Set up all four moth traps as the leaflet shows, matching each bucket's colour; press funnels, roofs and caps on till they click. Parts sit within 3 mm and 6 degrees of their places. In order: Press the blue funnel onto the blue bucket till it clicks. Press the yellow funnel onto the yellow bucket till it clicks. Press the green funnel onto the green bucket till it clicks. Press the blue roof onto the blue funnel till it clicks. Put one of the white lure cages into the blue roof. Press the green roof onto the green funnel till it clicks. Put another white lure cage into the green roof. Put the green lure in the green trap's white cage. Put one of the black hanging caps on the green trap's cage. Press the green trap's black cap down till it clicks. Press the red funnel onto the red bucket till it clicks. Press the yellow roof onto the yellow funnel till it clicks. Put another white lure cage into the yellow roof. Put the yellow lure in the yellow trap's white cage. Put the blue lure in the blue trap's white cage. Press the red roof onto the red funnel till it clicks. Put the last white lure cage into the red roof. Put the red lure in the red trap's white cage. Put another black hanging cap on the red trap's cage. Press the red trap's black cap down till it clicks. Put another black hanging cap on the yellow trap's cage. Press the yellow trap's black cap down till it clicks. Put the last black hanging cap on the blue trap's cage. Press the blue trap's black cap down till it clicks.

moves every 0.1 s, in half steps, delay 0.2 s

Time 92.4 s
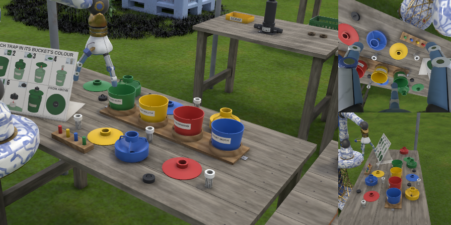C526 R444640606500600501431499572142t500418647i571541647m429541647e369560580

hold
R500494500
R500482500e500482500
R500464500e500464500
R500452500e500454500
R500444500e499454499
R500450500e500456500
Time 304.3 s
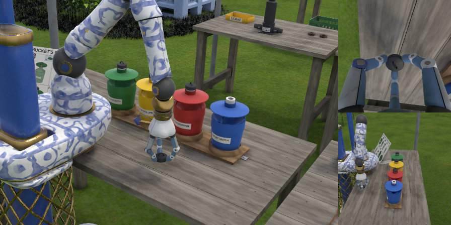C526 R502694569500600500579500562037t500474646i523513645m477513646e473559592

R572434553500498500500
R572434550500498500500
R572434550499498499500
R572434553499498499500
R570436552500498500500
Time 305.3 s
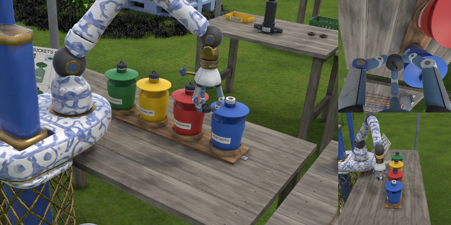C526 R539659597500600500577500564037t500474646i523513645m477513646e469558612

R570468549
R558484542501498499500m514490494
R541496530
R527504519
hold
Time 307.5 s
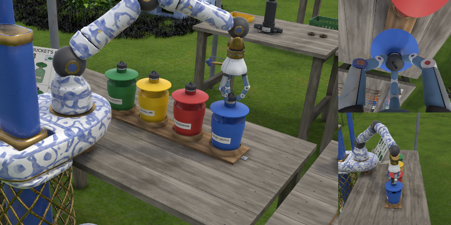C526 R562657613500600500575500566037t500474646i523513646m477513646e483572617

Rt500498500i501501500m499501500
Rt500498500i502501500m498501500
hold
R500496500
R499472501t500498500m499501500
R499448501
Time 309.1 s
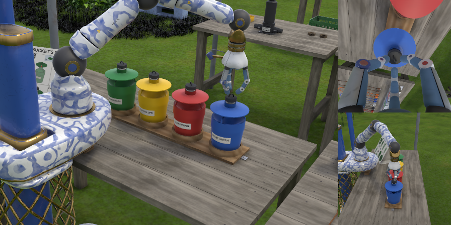C526 R562651613500600500575500566026t500480646i519511646m482510647e482571616

Rt500502500i498499500m502499500
Rt500504499i496498498m505497498
Rt500499501i501501501m499501501
Rt500502499i498499499m502499499
R500508500t500498501i502501502m497502502
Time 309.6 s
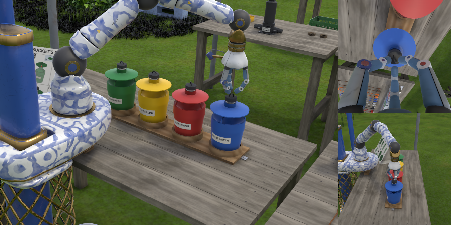C526 R562651613500600500575500566017t500483645i515509644m487508645e482571616

R500518500t500501500i500499500m501499500
R500524500t500503499i496497498m505497498
R500524500t500499501i500500501m499501501
R499524499
R500524500i503502502m495503502
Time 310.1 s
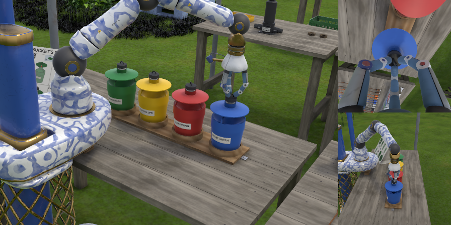C526 R562655613500600500575500566014t500484645i514508645m488507645e483571616

R500530500t500496502i504502502
R501534501t500495503i504502503m494503503
R501534501t500494503i505502503
Rt500493504i506502504m493503504
Rt500492504m492503504
Rt500491505i507503505
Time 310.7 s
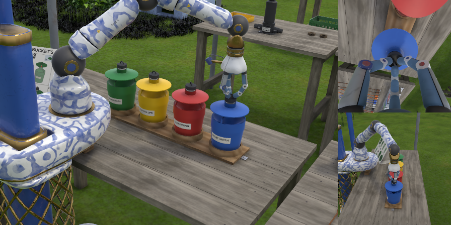C526 R561655613501600500575499566014t500486644i513508644m487508644e483572616

R501532501t500486505i511505505m487506505
R501520501t500481505i516508505m483508505
R501508501t500479505i518509505m482509505
R500502500t500479504i519510504m481510504e499500507
R500498500t500495500i517509504m483509503
R500498503t500507498i514507503m500501499
Rt500509498m508497498
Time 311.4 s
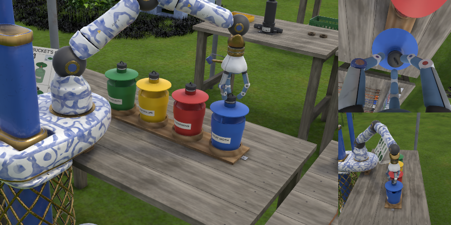C526 R562655613500600500575500566046t500465649i523513647m471516649e483572617

R500502500t500507499i506503502m510495498
R500502500i503502502
R500494500i501501501
R499486501t500496500i503502501m498501500
R494482500t500490500i504503499m492505500
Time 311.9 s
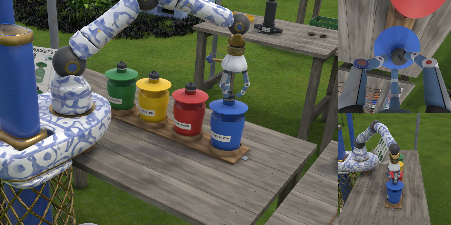C526 R561654613500600500575500566041t500475647i530516649m477513647e483571617

R487482498t500485500i505504498m487507500
R475478497t500483500i508505498m485509500
R459468495t500483500i511507499m484509500
R443454494t500487499i510506499m487508499
R434444492i507504499
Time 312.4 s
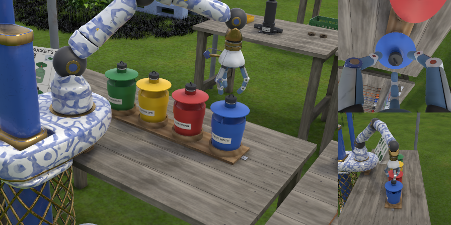C526 R558649613500600500575500566068t500458647i537521647m465520647e480568617

R431440492m496502500
R431442492
R438450494
R451460495
R468472495
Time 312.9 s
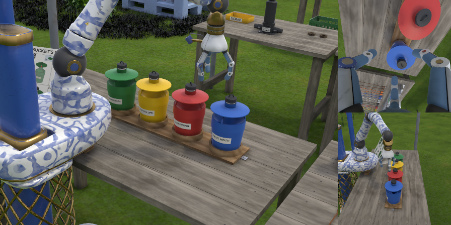C526 R541635611501600500575499566089t500447646i545526646m454526647e463554614

R480484497
R492492500
hold
hold
hold
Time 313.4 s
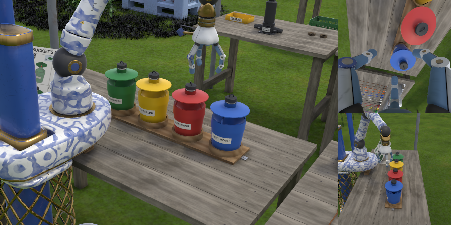C526 R534629610500600500575500566090t500447646i546526646m454526647e455549612

hold
hold
hold
hold
hold
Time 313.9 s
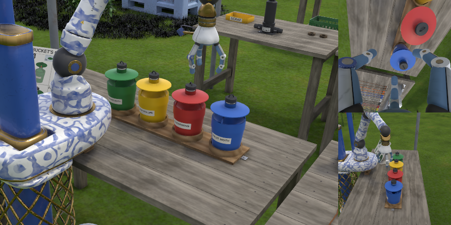C526 R534629610500600500575500566090t500447646i546526646m454526647e455549612

hold
hold
hold
hold
hold
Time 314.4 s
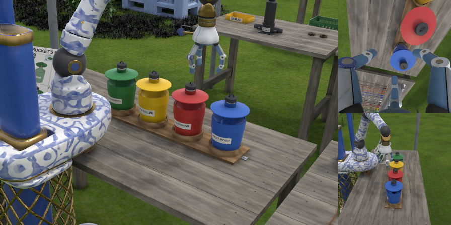C526 R534629610500600500575500566090t500447646i546526646m454526647e455549612

done
